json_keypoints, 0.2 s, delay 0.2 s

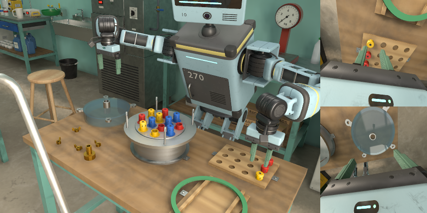R 443 -337 1096, 0 0 -100, 0 -100 0, 110. L 477 436 940, 0 -1 -100, 1 -100 1, 37. Base. Camera 1315 649 1522, -71 -55 -43, -62 79 1
{"right": {"points": [443.1, -337.6, 1215.8, 443.5, -272.3, 1096.0, 443.4, -402.3, 1095.7]}, "left": {"points": [477.2, 437.6, 1059.8, 477.2, 407.7, 940.1, 476.8, 465.0, 939.5]}, "base": [0.0, 0.0, 0.000]}

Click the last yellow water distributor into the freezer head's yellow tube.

{"right": {"points": [443.2, -337.8, 1215.8, 443.5, -272.5, 1096.0, 443.4, -402.5, 1095.6]}, "left": {"points": [476.5, 448.5, 1037.3, 476.6, 419.0, 917.6, 476.2, 476.3, 917.1]}, "base": [0.0, -0.2, 0.000]}
